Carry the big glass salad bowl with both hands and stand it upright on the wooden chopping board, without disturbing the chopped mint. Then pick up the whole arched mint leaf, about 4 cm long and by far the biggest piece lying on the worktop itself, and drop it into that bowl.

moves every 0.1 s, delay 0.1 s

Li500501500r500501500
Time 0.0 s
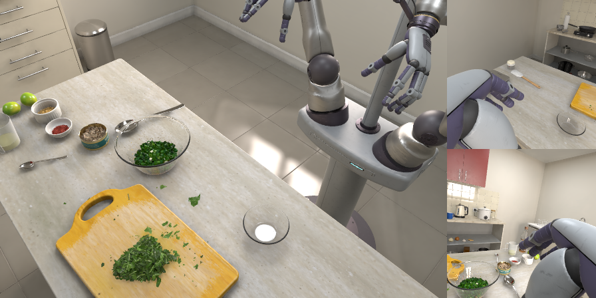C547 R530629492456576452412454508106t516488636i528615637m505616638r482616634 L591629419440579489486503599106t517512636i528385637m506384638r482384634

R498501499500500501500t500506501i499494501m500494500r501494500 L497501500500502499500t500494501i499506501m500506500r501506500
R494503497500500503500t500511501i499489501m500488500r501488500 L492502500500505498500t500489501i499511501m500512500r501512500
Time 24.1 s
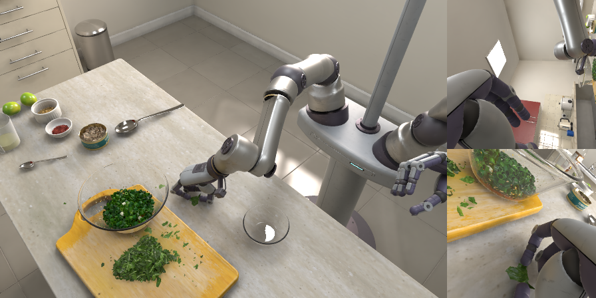C547 R481714402500600500405500531003t517531612i525570613m506532583r489528573 L591646351425535444565554447032t516473637i525424638m505425638r486423633

R501483501500500501500t500502500i500497500m500500499r500501499
R499474501499499503500
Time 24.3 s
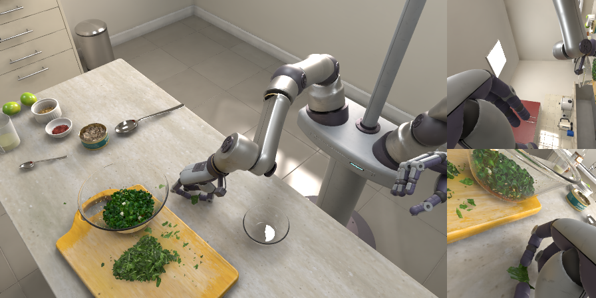C547 R481712402501600500405501531002t517532612i525570613m506532583r489528573 L591646351425535444565554447032t516473637i525424638m505425638r486423633

R497463500498497504500m500500499
R495456500498496505500t500503499i500496498
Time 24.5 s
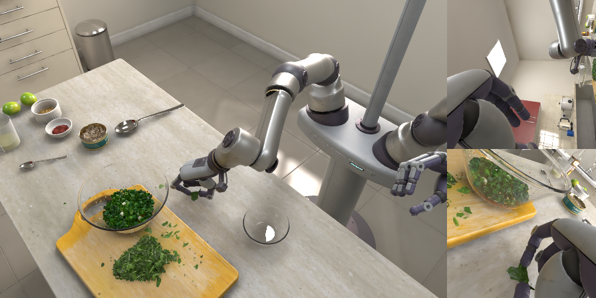C547 R481707402498600500405499531002t517532613i525569614m505532583r489528572 L591646351425535444565554447032t516473637i525424638m506425638r486423633

R493453498498496507500
R490455497497495508500
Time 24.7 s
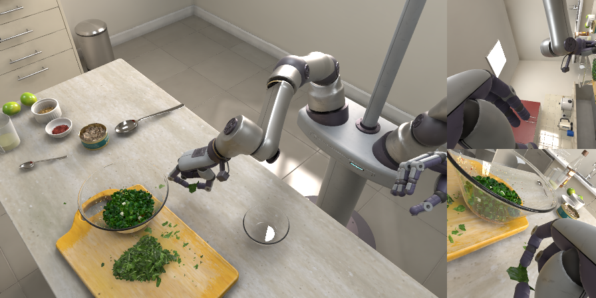C547 R479697402495600498404496528002t517532613i525569614m506532582r489529572 L591646351425535444565554447032t516473637i525424638m506425638r486423633

R483458494495493510500
R477465491494492511500
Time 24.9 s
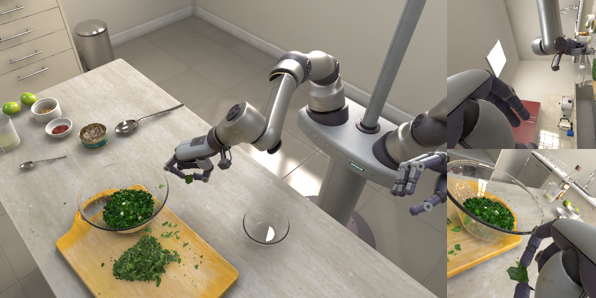C547 R477687401489599495404490524002t517532613i525569614m505532582r489529572 L591646351425535444565554447032t516473637i525424638m506425638r486423633

R470475487494490512500
R465485485493489512500
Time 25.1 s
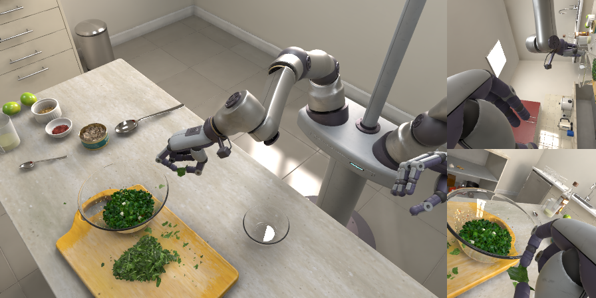C547 R473680399483598491403485520002t517532613i525569614m505532582r489529572 L591646351425535444565554447032t516473637i525424638m506425638r486423633

R462492483493488512500
R461497483493487512500
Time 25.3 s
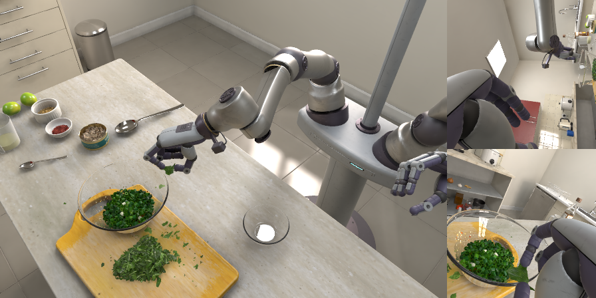C547 R464675395474595484404476512002t517532613i525569614m506532582r489529572 L591646351425535444565554447032t516473637i525424638m505425638r486423633

R461505483492487512500
R462512484492488511500
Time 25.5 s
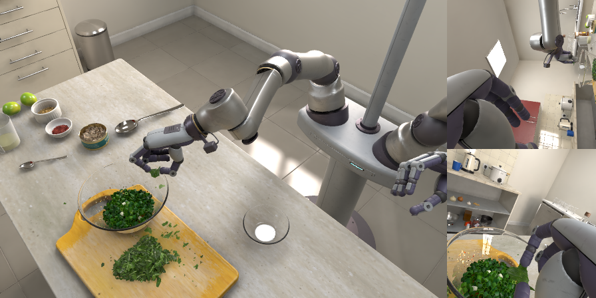C547 R455674391468592477405468504002t517532613i525569614m506532582r489529572 L591646351425535444565554447032t516473637i525424638m506425638r486423633

R468520486494490510500
R474524489495491508500
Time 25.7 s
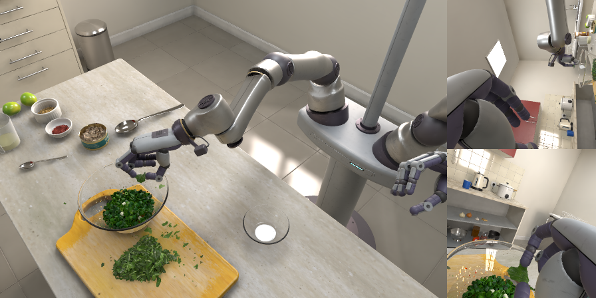C547 R447676388463587469408460497002t517532613i525569614m506532582r489529572 L591646351425535444565554447032t516473637i525424638m506425638r486423633

R482521492496493505500
R490515495498496503500
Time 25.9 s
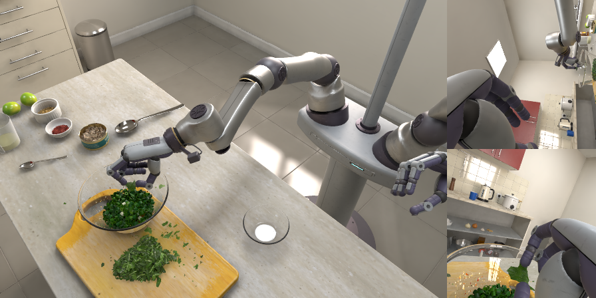C547 R441680385460584463411454493002t517532613i525569614m506532582r489529572 L591646351425535444565554447032t516473637i525424638m506425638r486423633

R497507497
hold
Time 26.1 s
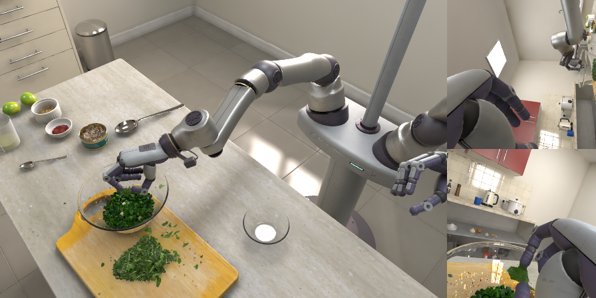C547 R439683384459582461413452491002t517532613i525569614m506532582r489529572 L591646351425535444565554447032t516473637i525424638m505425638r486423633

R500500500
hold
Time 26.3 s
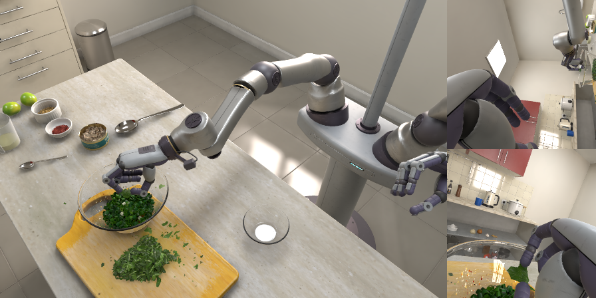C547 R438684384459582461413452490002t517532613i525569614m505532582r489529572 L591646351425535444565554447032t516473637i525424638m505425638r486423633

Ri500497498
Rt500501500i500499500
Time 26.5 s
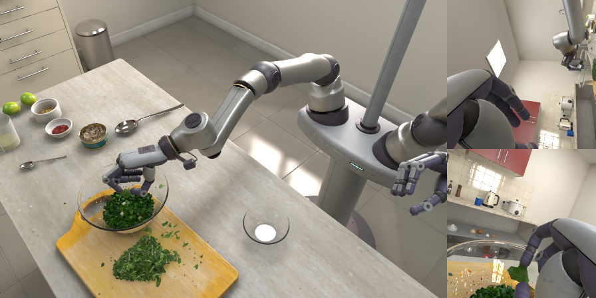C547 R438684384459582460413452490002t517532613i525569614m505532582r489529572 L591646351425535444565554447032t516473637i525424638m506425638r486423633

Rt500499500i500501500
Rt500498500i500502500
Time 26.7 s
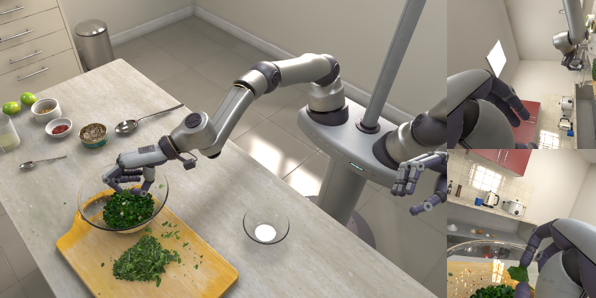C547 R438684384459582460413452490002t517532613i525569614m506532582r489529572 L591646351425535444565554447032t516473637i525424638m506425638r486423633

Rt500497501i500502500
Rt500497500i500503500m500500502r500500502
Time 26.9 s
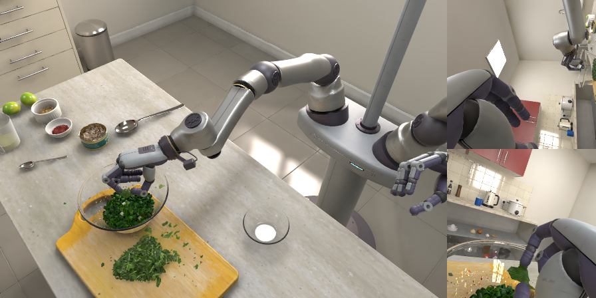C547 R438684384459582460413452490003t517531613i525570614m505532582r489529572 L591646351425535444565554447032t516473637i525424638m506425638r486423633

Rt500493502i501508500m500502509r500500508
Rt500492503i501510500m500503510r500501512
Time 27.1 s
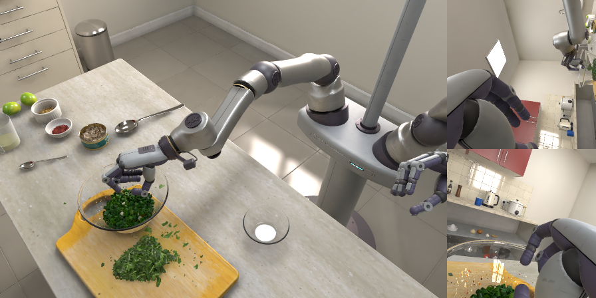C547 R438684384459582460413452490006t517529613i525572614m505532582r489529572 L591646351425535444565554447032t516473637i525424638m506425638r486423633

Rm500503510r500502511
Rm500502508r500502508
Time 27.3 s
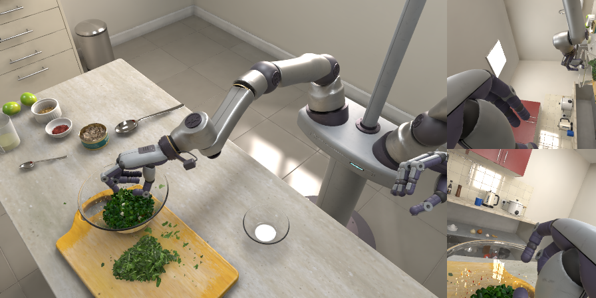C547 R438684384459582460413452490015t517525615i526578614m506534590r489529579 L591646351425535444565554447032t516473637i525424638m506425638r486423633

Rm500502506
R502496502
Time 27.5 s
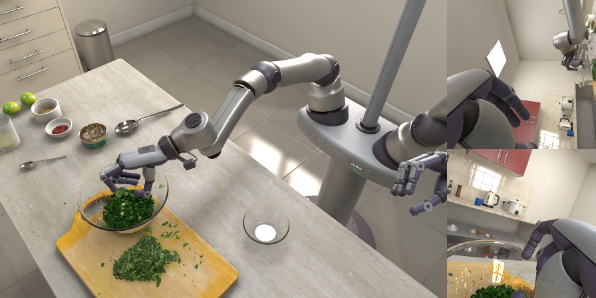C547 R438684384459582460413452490020t517522616i526581614m505535594r489530584 L591646351425535444565554447032t516473637i525424638m506425638r486423633

R505490504r500500501
R510481510r500500501
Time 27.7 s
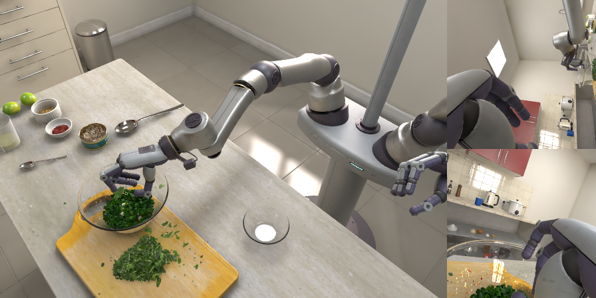C547 R439684384459582460413452491021t517522616i526582614m506536598r489531587 L591646351425535444565554447032t516473637i525424638m505425638r486423633

R516476515
R523473523
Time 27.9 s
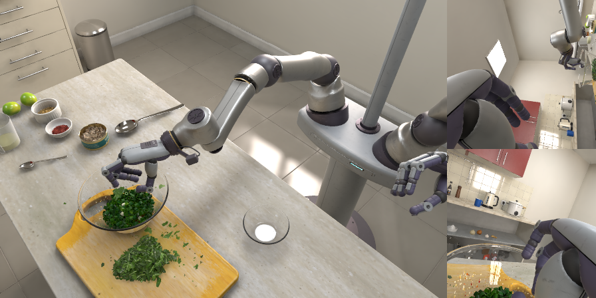C547 R441680386459582460413452491021t517522616i526582614m506536598r489530588 L591646351425536444565554447032t516473637i525424638m505425638r486423633

R528476527
R530477531
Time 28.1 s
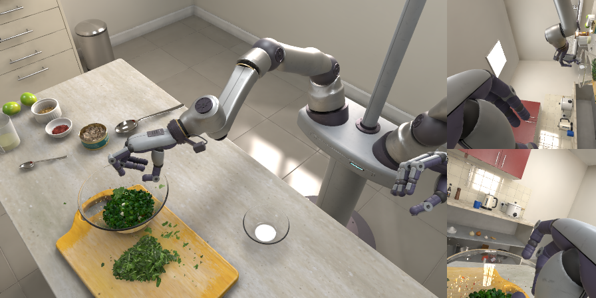C547 R446674391458582460413451491021t517522616i526582614m506536598r489530588 L591646351425536444565554447032t516473637i525424638m506425638r486423633

R532481532
R534484532
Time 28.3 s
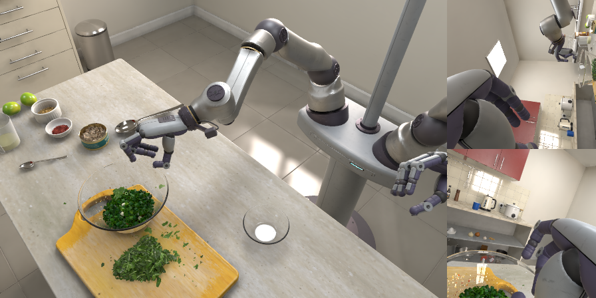C547 R451670396458582460413451491021t517522616i526582614m505536598r489530588 L591646351425535444565554447032t516473637i525424638m506425638r486423633

R534486531
R530488530
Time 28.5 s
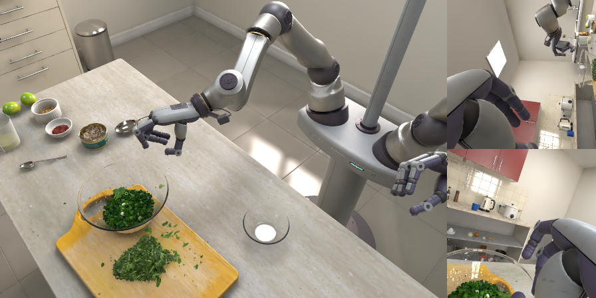C547 R460665404458581460413451491021t517522616i526582614m505536598r489530588 L591646351425535444565554447032t516473637i525424638m505425638r486423633

R526491526
R518494518
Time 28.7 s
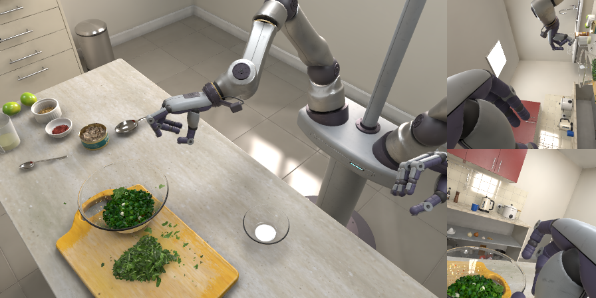C547 R467662411458581460413451491021t517522616i526582614m506536598r489530588 L591646351425535444565554447032t516473637i525424638m505425638r486423633

R511497511
R505499505
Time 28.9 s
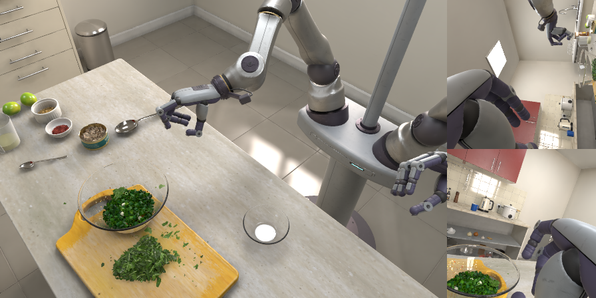C547 R471661415458581460413451491021t517522616i526582614m505536598r489530588 L591646351425535444565554447032t516473637i525424638m506425638r486423633

hold
hold
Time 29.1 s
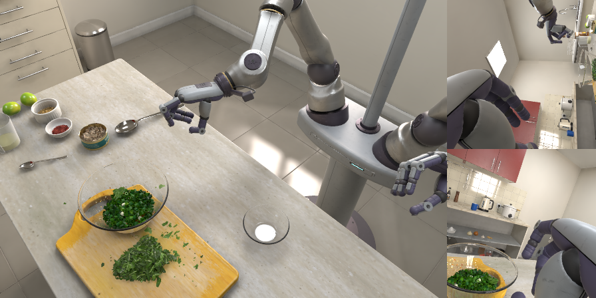C547 R473661417458582460413451491021t517522616i526582614m506536598r489530588 L591646351425535444565554447032t516473637i525424638m505425638r486423633

hold
hold
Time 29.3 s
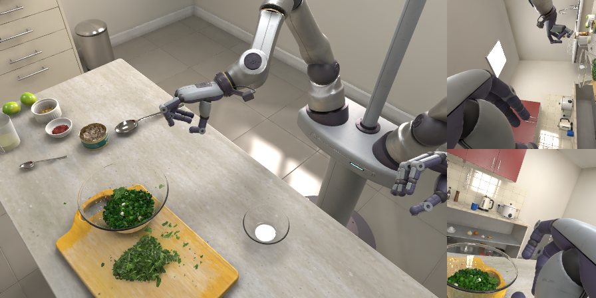C547 R473661417459582460413451490021t517522616i526582614m506536598r489530588 L591646351425535444565554447032t516473637i525424638m506425638r486423633

hold
hold
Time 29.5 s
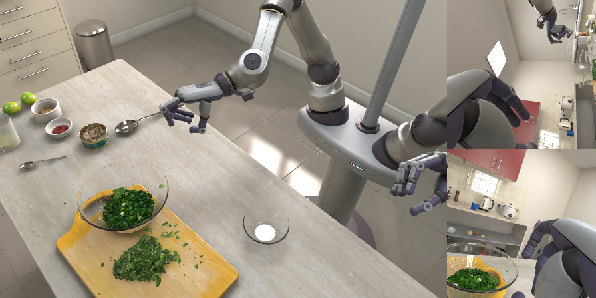C547 R473661417459582460413452490021t517522616i526582614m505536598r489530588 L591646351425535444565554447032t516473637i525424638m505425638r486423633

hold
hold
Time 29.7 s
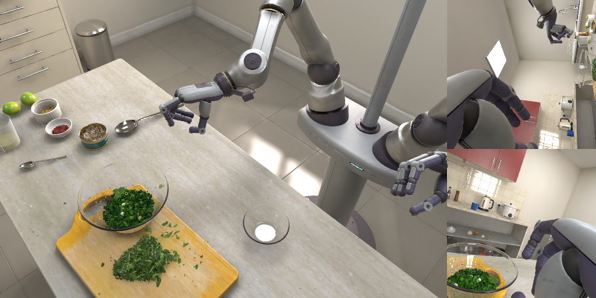C547 R473661417459582460413452490021t517522616i526582614m506536598r489530588 L591646351425535444565554447032t516473637i525424638m506425638r486423633

hold
hold
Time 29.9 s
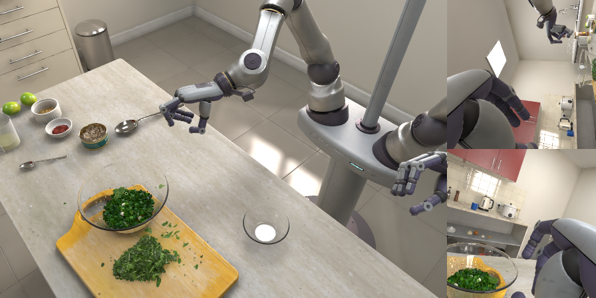C547 R473661417459582460413452490021t517522616i526582614m505536598r489530588 L591646351425535444565554447032t516473637i525424638m506425638r486423633

hold
hold
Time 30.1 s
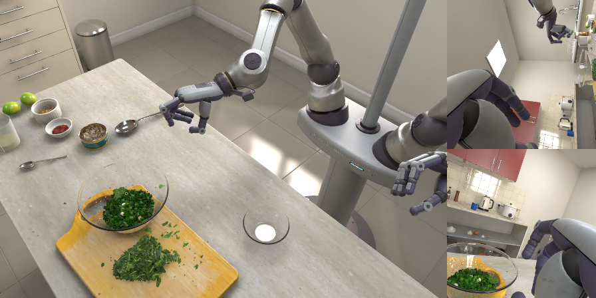C547 R473661417459582460413452490021t517522616i526582614m506536598r489530588 L591646351425535444565554447032t516473637i525424638m505425638r486423633

hold
hold
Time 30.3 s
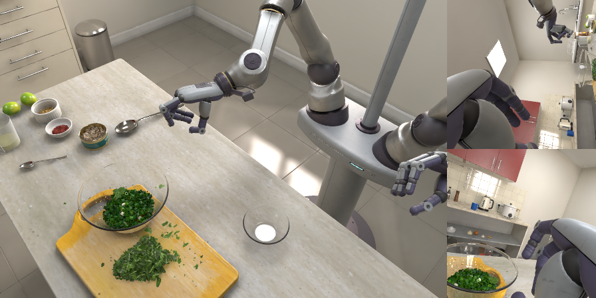C547 R473661417459582460413452490021t517522616i526582614m505536598r489530588 L591646351425535444565554447032t516473637i525424638m506425638r486423633

hold
hold
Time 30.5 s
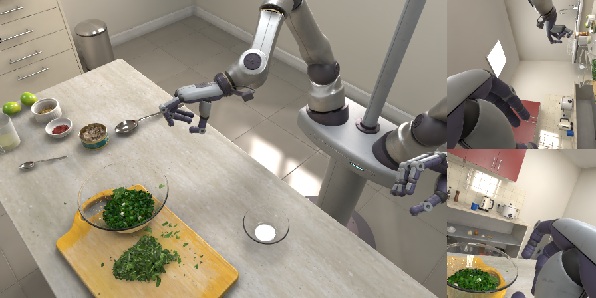C547 R473661417459582460413452490021t517522616i526582614m505536598r489530588 L591646351425535444565554447032t516473637i525424638m505425638r486423633

done
